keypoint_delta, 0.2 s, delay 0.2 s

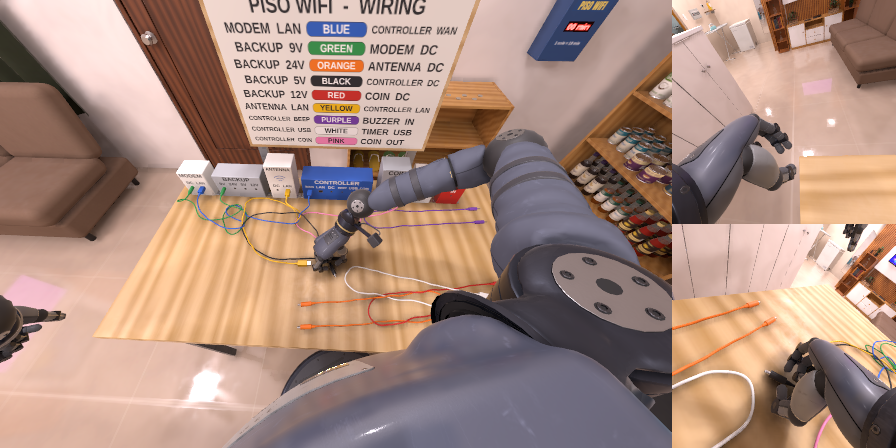R -13 617 283, 7 99 -15, -91 0 -41, 11, tips 17 29 106, 18 65 107, 6 43 74, -10 40 66, -21 39 59. L -549 448 98, -12 93 33, 94 0 33, 22, tips 14 -28 124, 23 -65 125, 7 -66 125, -10 -40 66, -22 -39 59. Base. Head -26 54. Camera 622, 0 81 58, 100 0 0

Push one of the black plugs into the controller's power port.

R499513500497500498505500502t500500500i500500500m500500500r499500500l501500501 L500500500t500500500i500500500m500500500r500500500l500500499
